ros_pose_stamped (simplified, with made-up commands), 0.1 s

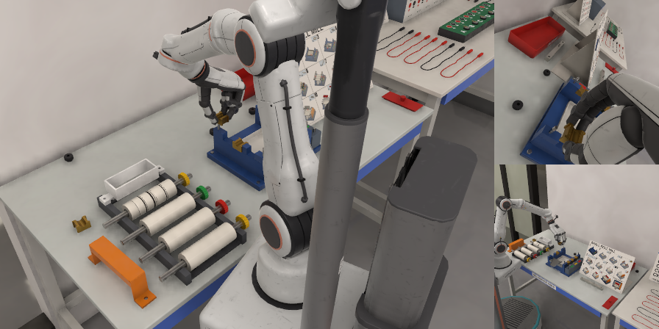R 469 -356 969, -1 -3 -100, -26 -96 3, 24, tips 21 45 175, 34 90 177, 9 90 177, -15 61 79, -32 60 72. Base. Camera -212 651 1762, 39 -67 -63, -86 -50 0
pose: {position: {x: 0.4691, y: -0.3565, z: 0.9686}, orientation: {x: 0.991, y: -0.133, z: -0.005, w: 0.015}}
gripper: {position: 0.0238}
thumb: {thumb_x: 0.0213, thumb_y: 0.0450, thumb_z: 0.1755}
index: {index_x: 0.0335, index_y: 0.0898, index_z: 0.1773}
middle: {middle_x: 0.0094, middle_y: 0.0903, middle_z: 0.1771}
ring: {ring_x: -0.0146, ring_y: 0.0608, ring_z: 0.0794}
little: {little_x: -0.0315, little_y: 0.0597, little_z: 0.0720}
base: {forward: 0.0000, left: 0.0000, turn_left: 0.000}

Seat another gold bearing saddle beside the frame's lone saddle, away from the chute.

pose: {position: {x: 0.4539, y: -0.3649, z: 0.9495}, orientation: {x: 0.991, y: -0.131, z: -0.007, w: 0.018}}
gripper: {position: 0.0094}
thumb: {thumb_x: 0.0223, thumb_y: 0.0591, thumb_z: 0.1714}
index: {index_x: 0.0325, index_y: 0.0834, index_z: 0.1754}
middle: {middle_x: 0.0089, middle_y: 0.0833, middle_z: 0.1744}
ring: {ring_x: -0.0149, ring_y: 0.0612, ring_z: 0.0793}
little: {little_x: -0.0306, little_y: 0.0591, little_z: 0.0722}
base: {forward: 0.0002, left: 0.0001, turn_left: 0.000}
